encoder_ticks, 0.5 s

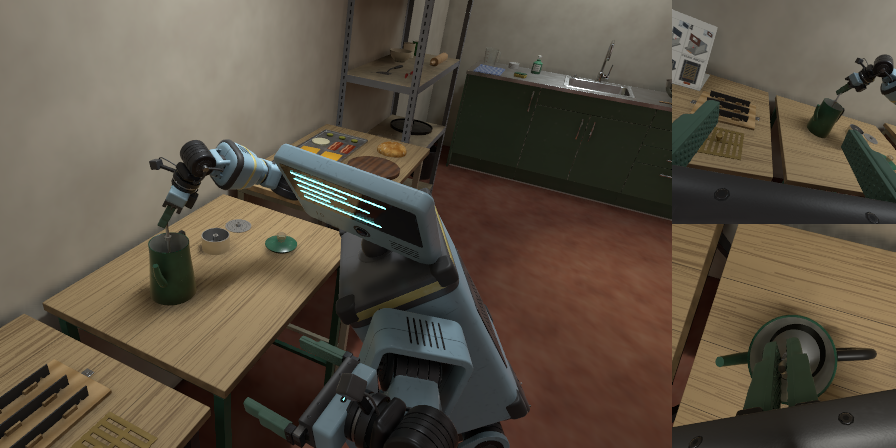R joints 135 29 -73 74 -105 92 37, 691 -190 1036, 46 5 -88, 11 -99 0, 7. L joints 42 62 76 128 -64 88 16, 304 424 1185, 84 -53 -12, -51 -84 16, 110. Torso joints 297. Base. Camera 265 888 1699, -2 -87 -50, -100 -3 9
3580,2373,1215,2887,857,3091,2470,7,2521,2751,2912,3501,1315,3051,2229,110,297,0,0,2048

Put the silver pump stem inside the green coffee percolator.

3484,2415,1190,2973,807,3016,2518,0,2521,2751,2913,3501,1315,3051,2229,110,297,0,0,2048
